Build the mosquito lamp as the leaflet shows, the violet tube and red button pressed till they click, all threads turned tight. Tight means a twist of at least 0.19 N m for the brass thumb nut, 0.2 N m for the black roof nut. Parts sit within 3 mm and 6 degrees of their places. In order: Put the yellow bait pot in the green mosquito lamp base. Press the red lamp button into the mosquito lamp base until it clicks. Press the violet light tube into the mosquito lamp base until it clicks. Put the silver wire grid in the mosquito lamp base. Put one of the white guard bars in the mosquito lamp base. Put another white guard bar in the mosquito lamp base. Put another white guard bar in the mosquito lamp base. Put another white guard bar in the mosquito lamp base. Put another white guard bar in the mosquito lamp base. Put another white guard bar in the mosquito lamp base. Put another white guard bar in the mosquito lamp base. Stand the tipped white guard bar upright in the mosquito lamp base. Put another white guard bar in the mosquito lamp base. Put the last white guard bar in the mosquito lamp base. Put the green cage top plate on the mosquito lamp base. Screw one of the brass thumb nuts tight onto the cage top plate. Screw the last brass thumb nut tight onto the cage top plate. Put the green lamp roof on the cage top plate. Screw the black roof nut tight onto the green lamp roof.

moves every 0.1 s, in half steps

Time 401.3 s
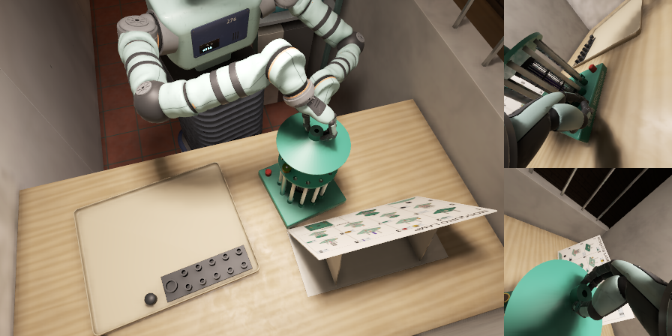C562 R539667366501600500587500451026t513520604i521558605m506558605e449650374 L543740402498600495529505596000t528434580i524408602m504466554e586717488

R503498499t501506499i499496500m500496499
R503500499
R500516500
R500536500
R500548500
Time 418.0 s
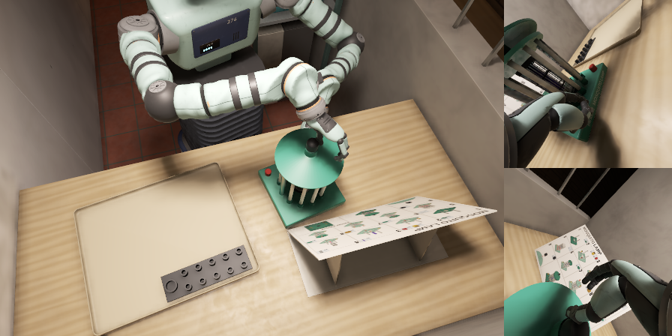C562 R548679360510599491571486431041t519511605i520564606m505565606e453652375 L543740402498600495529505596000t528434580i524407602m504466554e586717488

R453500477t493504500e457496484
R447500500t490498500
R452502521t490491501 Li496520504
R471502521t494487501
Rt498489500
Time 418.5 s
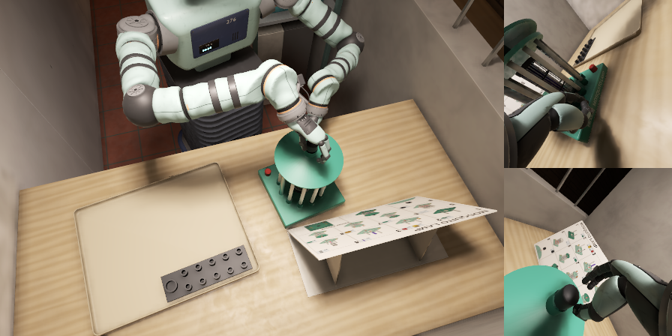C562 R537679360510599490571486431037t510515604i520564606m505565606e443650372 L543740402498600495529505596000t528434580i523408602m504466554e586717488

R499498502t502498500 Li498519504
R500500500t503502500
Rt503503500
Rt502502500
hold
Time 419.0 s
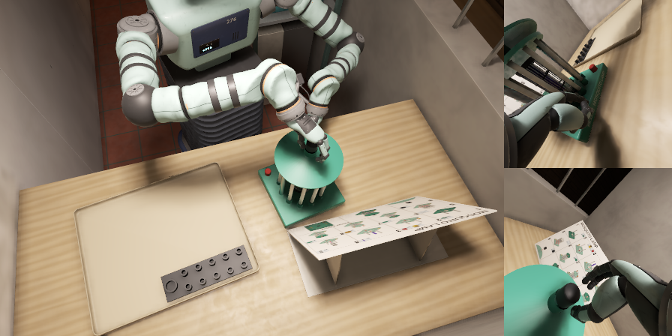C562 R537679360510599490571486431038t512514604i520564606m505565606e443650372 L543740402498600495529505596000t528434580i524408602m504466554e586717488

hold
Li498519505
R499500497
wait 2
Li498518504
hold
R505498508
R515498524
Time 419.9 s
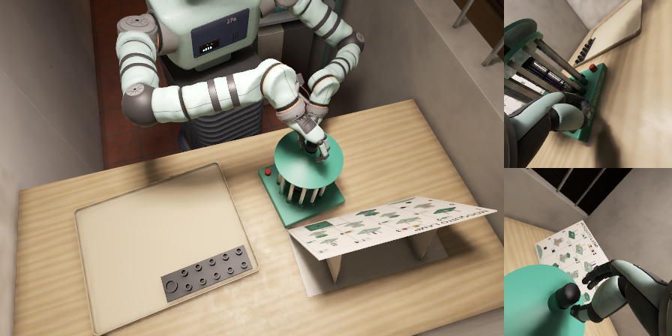C562 R538679361510599490571486431038t513514604i520564606m505565606e443650372 L543740402498600495529505596000t528434580i524408602m504466554e586717488

R525500530 Li499518504
R536498524
R540498506t504504500
R541500487t504507500
R528500470t502509500
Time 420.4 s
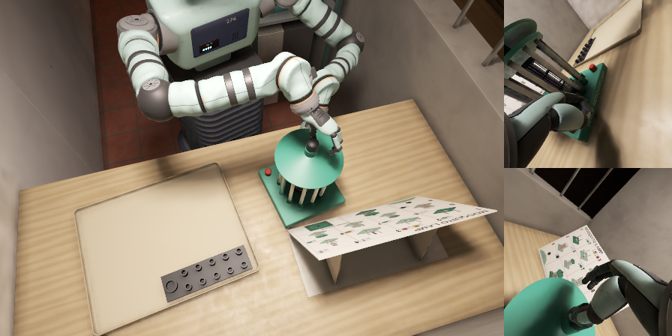C562 R546679364510599491571486431042t514510605i520564606m505565606e452650375 L543740402498600496529505596000t528434580i524407602m504466554e586717488

R506500455t500509500 Li499518504
R481498459
R461498473t497502500
R455500494t496499500
R460500517t496495500 Li497519504
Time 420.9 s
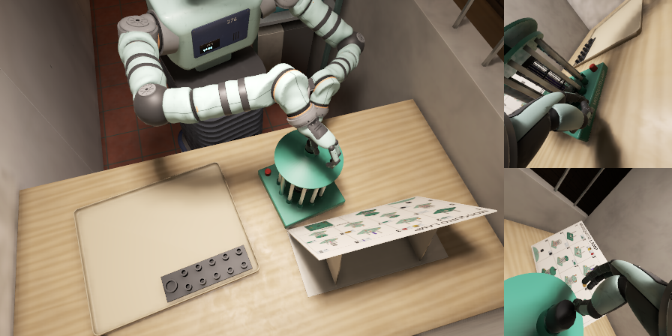C562 R542679357510599490571486431029t514523604i520564606m505565606e447652373 L543740402498600495529505596000t528434580i525408602m504466554e586717488

R477500534t497492500
R496500539t499491501
R517500536t502492501
R533500527t506493501
R542500509t509498501 Li499517503
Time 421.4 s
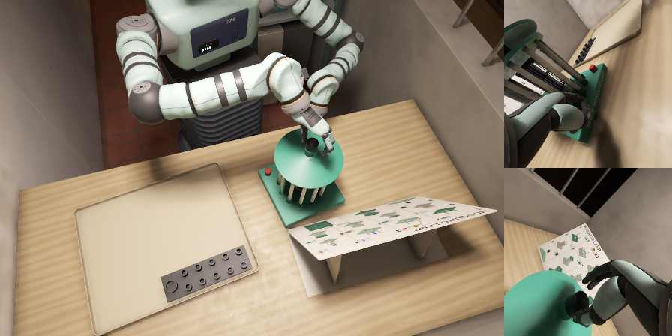C562 R541679365510599490571486431044t507508604i520564606m505565606e448650374 L543740402498600495529505596000t528434580i523409602m504466554e586717488

R543500488t509504500 Li499517503
R530500470t506508500
R507500458t502509500
R481498459t500507500
R462498471t496505500
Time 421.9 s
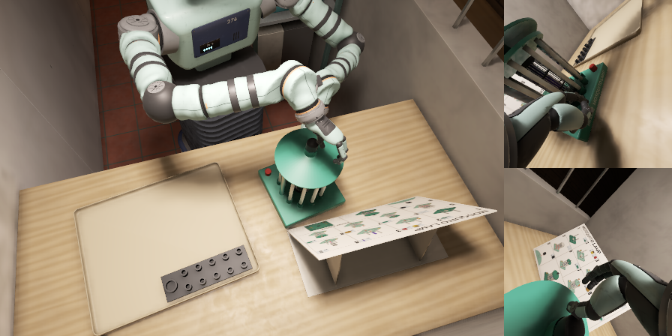C562 R547679358510599491571487431035t520517604i520564606m505565606e452652375 L543740402498600496529505596000t528434580i525407601m504466554e586717488

R454500492t493501500 Li498518505
R460502517t492496500
R474500535t495492500 Li497518505
R496500541t498491501
R517500536t501492501
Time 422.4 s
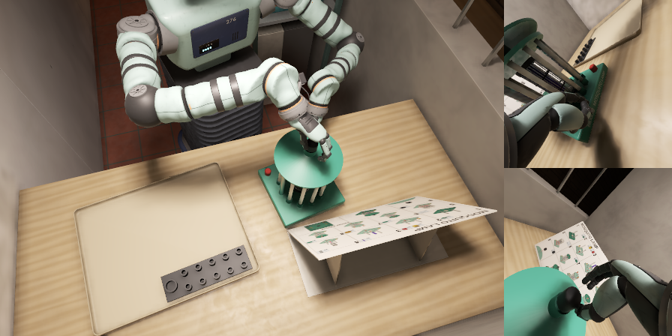C562 R539679361510599490571486431033t508519603i520564606m505565606e445651373 L543740402498600495529505596000t528434580i524409602m504466554e586717488

R533500527t505494501
R541500511t508498501
R544502490t510504501 Li499517504
R531502469t508509500
R507500456t503511500
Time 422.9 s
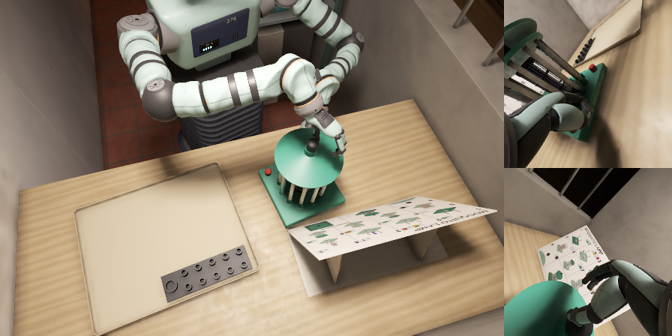C562 R548680362510599491571487431043t516509605i520564606m505565606e453651376 L543740403498600495529505596000t528434580i524407602m504466554e586717488

R481498459t500509499
R460498470t496505500 Li498518504
R450500490t493501500
R451500516t492496501
R466500524t495493501
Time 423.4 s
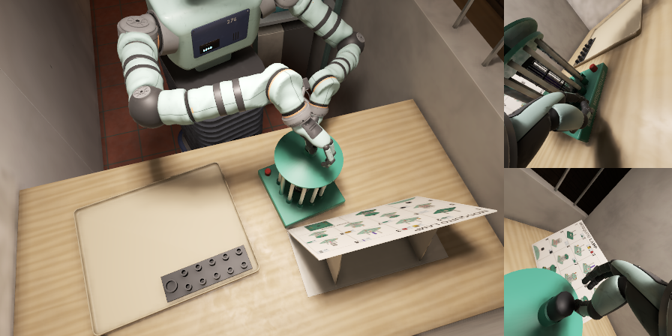C562 R539680358510599490571486431031t513521604i520564606m505565606e445652372 L543740402498600495529505596000t528434580i525408602m504466554e586717488

R484498514t497493500
Rt500496500
Rt501498500 Li498517504
hold
hold
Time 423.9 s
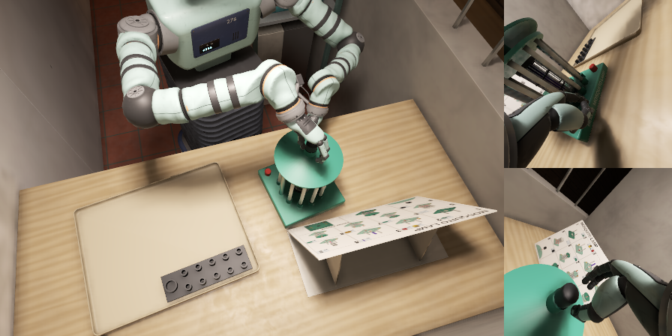C562 R537679360510599490571486431038t512514604i520564606m505565606e443652372 L543740402498600495529505596000t528434580i524408602m504466554e586717488

R524504521510500512500
R543510545520500522500
R521508554514500516500t503501500
R484504543t507505500
R457498501
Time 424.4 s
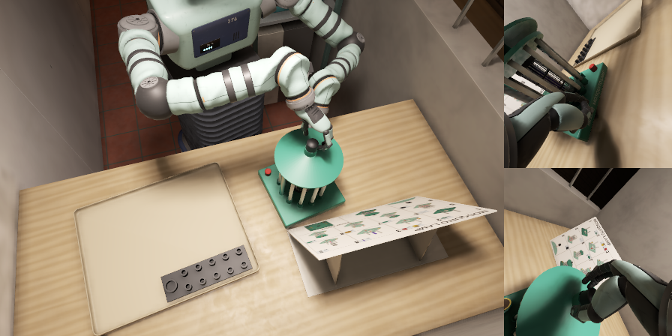C562 R539681370500600499572500430039t513514604i520564606m506567606e450648375 L543740403498600495529505596000t528434580i525407602m504466554e586717488

R452498463t501501500 Li497518504
R484498451m499495499
R521498461502502501500t499500500i499495499
R543500499 Li498518504
R543500533i500499500
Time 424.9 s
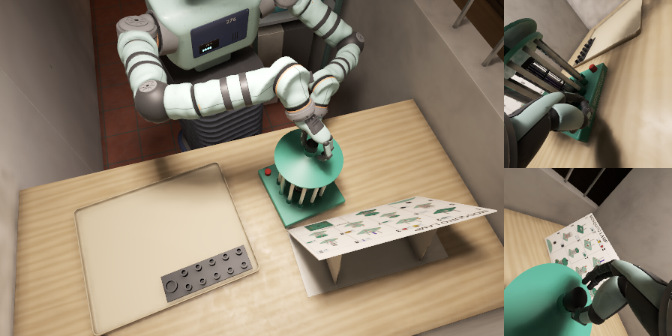C562 R540681364499600500571501430041t508510604i520563605m505564605e450650375 L543740402498600496529505596000t528434580i524408602m504466554e586717488

R515500546
R481498540t505505500
R455498501t502502500
R452498463
R484498451
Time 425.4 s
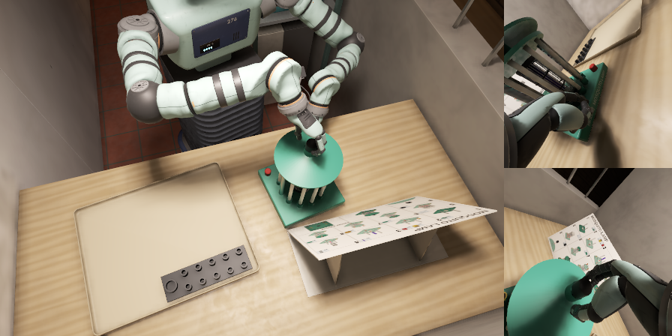C562 R535681365500600500571500430039t513515604i521567606m505565606e445649373 L543740402498600496529505596000t528434580i525407602m504466554e586717488

R521498461i498496499m500497499
R543500499
R543500533
R513500545m500501500
R480498537t504506500
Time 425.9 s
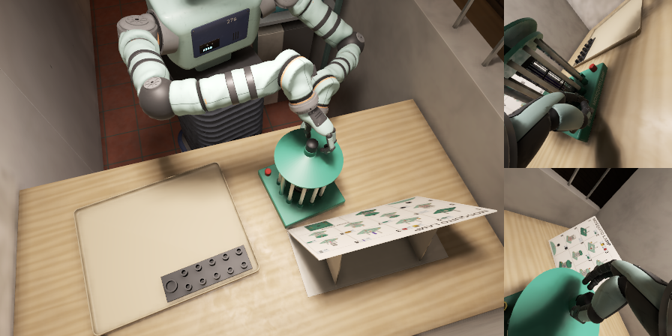C562 R541681369499600500571500430038t513514604i520564605m505564605e452649376 L543740402498600496529505596000t528434580i525407602m504466554e586717488

R457498501t501502500
R453498464
R483498453m499495499 Li497519505
R520498463m500496500
R544498497m500499500
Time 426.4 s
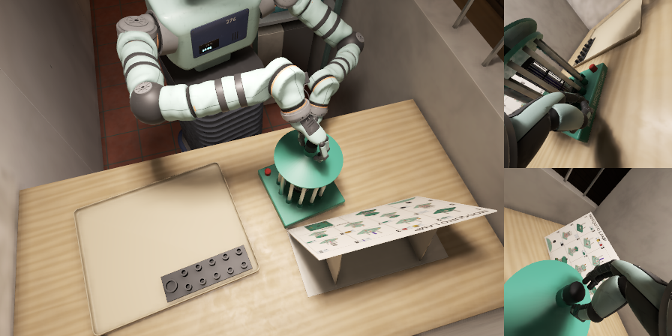C562 R538681362499600500571501430038t512514604i520564605m505564605e447650374 L543740402498600496529505596000t528434580i524408602m504466554e586717488

R544500531
R513500545
R479500539t504506500
R457498501t501502500
R453498464
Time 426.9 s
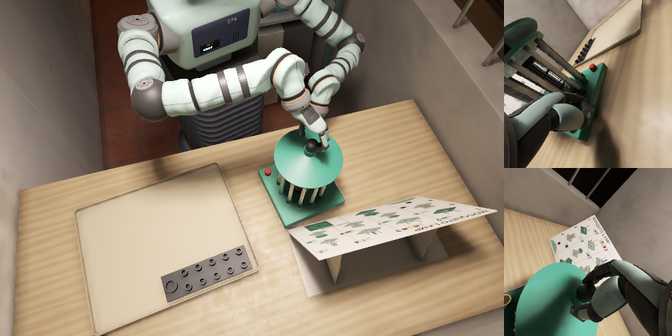C562 R537681368500600500571500430040t513515604i520566605m506569606e448649374 L543740402498600495529505596000t528434580i525407602m504466554e586717488

R484498451m499494499 Li497518504
R521496461i499496500
R541498498m500499500 Li497518504
R543500533 Li498518504
R515500546
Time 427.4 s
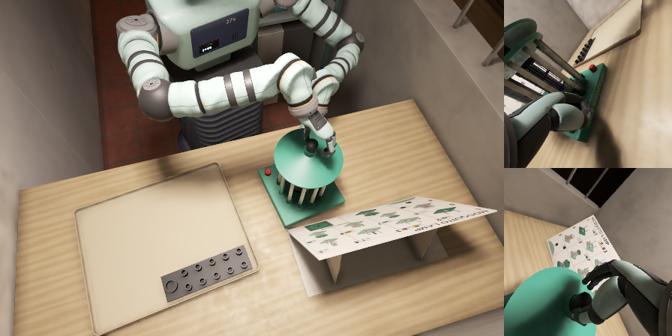C562 R542681367499600500571501430039t511512604i520564605m505564605e452650375 L543740402498600495529505596000t528434580i523408602m504466554e586717488

R482500538t504505500
R455498501t501501500 Li498518504
R452498463
R484498451 Li498519504
R519498460m500495499
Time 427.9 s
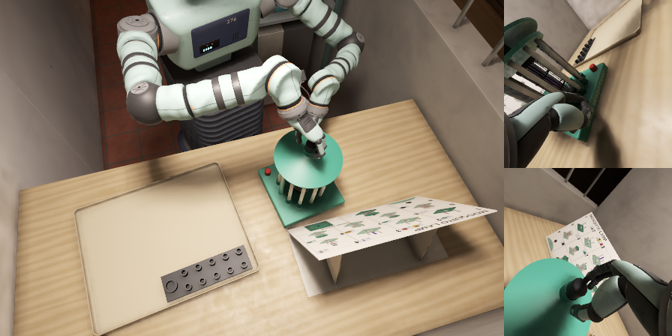C562 R536681363500600500571500430037t513515604i520565605m505564605e445650373 L543740402498600496529505596000t528434580i524408602m504466554e586717488

R543498499m500499500 Li498519504
R543498533
R515500546t504503500
R481500540t504506500e480484497
R455498501t501502500
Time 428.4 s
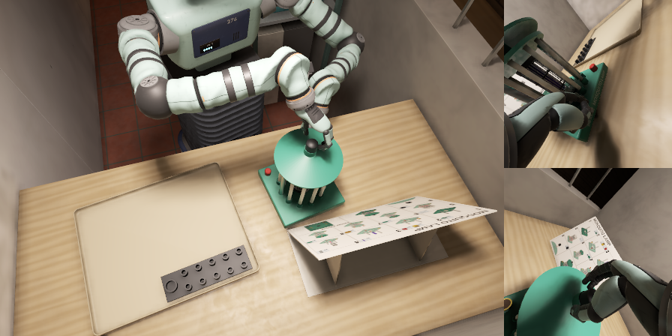C562 R539681370500600500571500430038t513514604i520564605m506566606e450648375 L543740402498600495529505596000t528434580i525407602m504466554e586717488

R452498463
R484498451
R516498457m499496499
R522500476m500499500
R511500493
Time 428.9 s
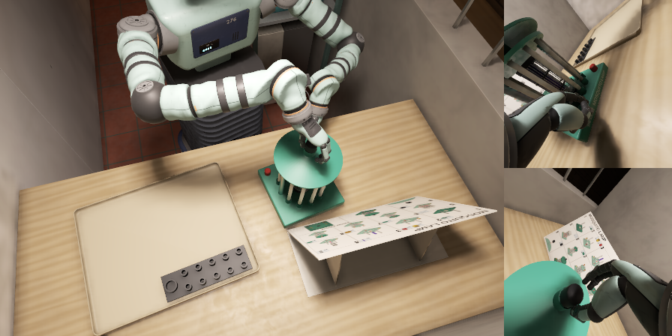C562 R538681361499600500571501430038t512513604i520564605m505564605e448650374 L543740402498600496529505596000t528434580i524408602m504466554e586717488

R503498499
Li498519505
R504500501t501502500
R520500520t501503500
R533498539t502503500
R515498548t506505500
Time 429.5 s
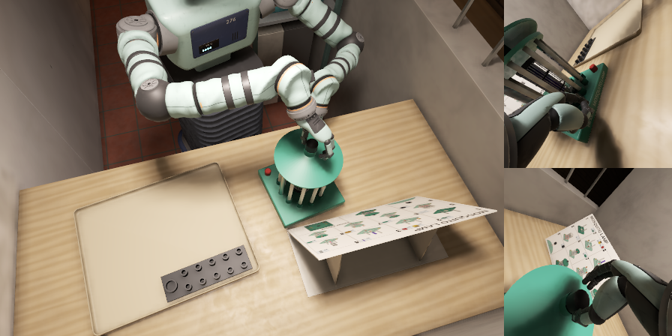C562 R541681365500600500571500430041t508510604i520564605m506564605e452649376 L543740402498600495529505596000t528434580i523409603m504466554e586717488

R483498541t506507500
R457500501t502502500 Li498517504
R452498463t499499500
R482498451
R519498460m499496499
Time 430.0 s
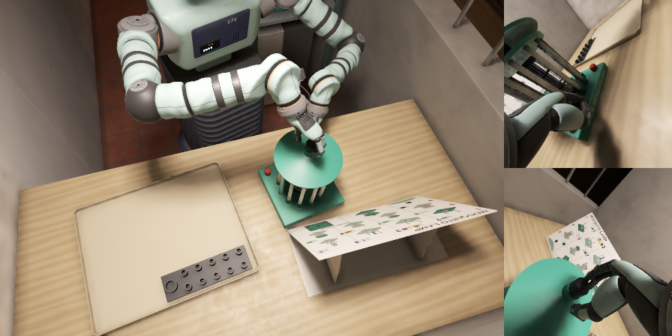C562 R535681364500600500571500430037t513515604i520565605m506565606e445649373 L543740402498600495529505596000t528434580i524408602m504466554e586717488

R543500499m500499500
R543500533
R515498546t504503500 Li498517503
R482498538t505506500
R455498501t502502500
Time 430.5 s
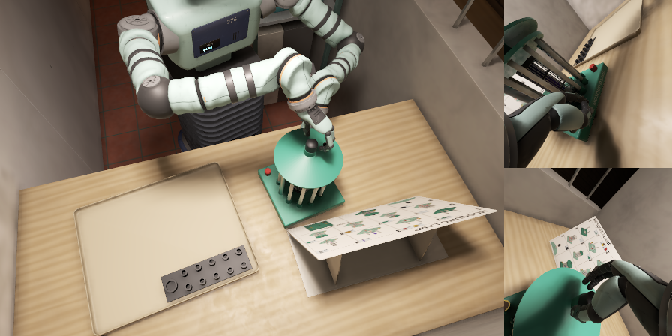C562 R540681370500600500571500430037t512514604i520564605m506564606e450648375 L543740402498600496529505596000t528434580i524407601m504466554e586717488

R452498463 Li498519504
R482500451m498495499
R516498461t499500500m499496499
R525498496 Li497520504
R512498526500494500500 Li498519505
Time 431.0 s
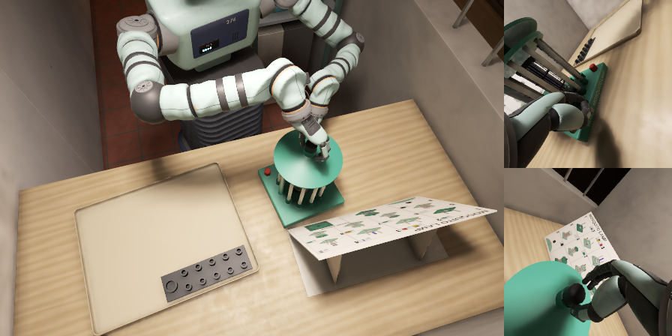C562 R538681363499600500571501430037t512514604i520564605m505564605e448649374 L543740402498600496529505596000t528434580i524408601m504466554e586717488

R504500525500470500500t501500500
R499500508500452500500
R499502497501464498500
hold
hold
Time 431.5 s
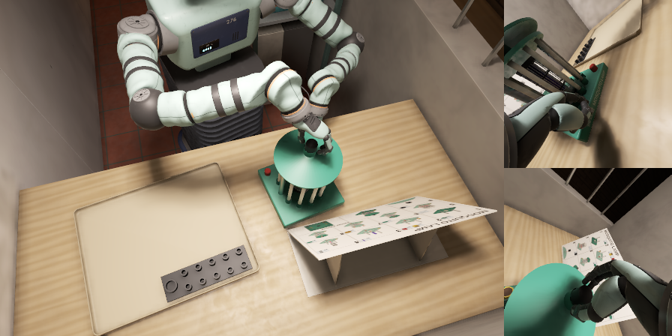C562 R538681366500600500587500451037t513514604i520564605m505564605e446654372 L543740402498600496529505596000t528434580i524408602m504466554e586717488

Li498519504
Rt500503500i500497500m500497500
R496500499t500505500i500495500m500495500
R494500498500502500500i500495500m500495500
R497500497500504500500t500504500i500495500m500495500
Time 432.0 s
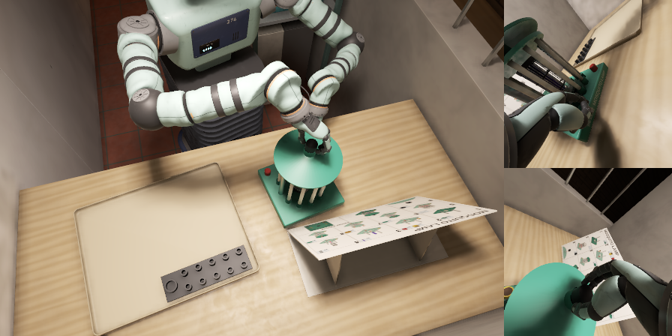C562 R538682366500600500587500450029t513518604i520560605m505559605e445654372 L543740402498600495529505596000t528434580i524408602m504466554e586717488

R499498497500504500500t500504500i500495500m500495500
R500498500500504500500t500501500i500495500m500495500
Ri500499500m500499500
R498498499499502502500t501512497i499495498m500495497
R498498499500506500500t502523493i499490496m500491495 Li497519504
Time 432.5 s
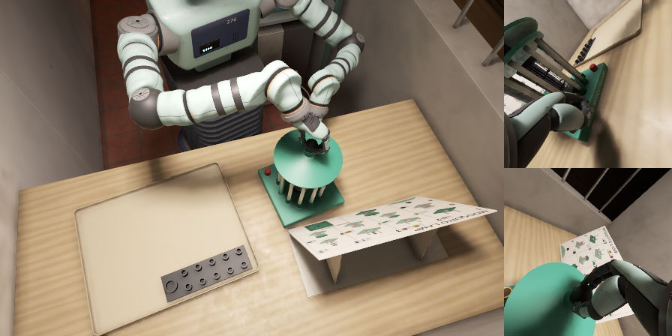C562 R538682366500600500585500447024t513520604i520557606m505556605e446653372 L543740402498600495529505596000t528434580i524408602m504466554e586717488

R500498500500524500500t503528489i498486495m499487494
R498498499500544500500t503527490
R500498500500556500500m499487495
R501498498500562500500
R499496497500564500500i498487496
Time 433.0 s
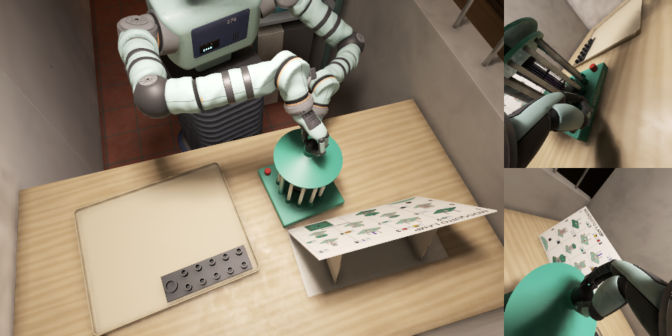C562 R538682366500600500557500418021t509522604i520555605m505556605e451646376 L543740402498600496529505596000t528434580i524408602m504466554e586717488

R497496497500564500500
R497498497500564500500t509527490m500486494
R496496499499564502500
R498496499499564502500
R498496499500562500500t513526490 Li498520504
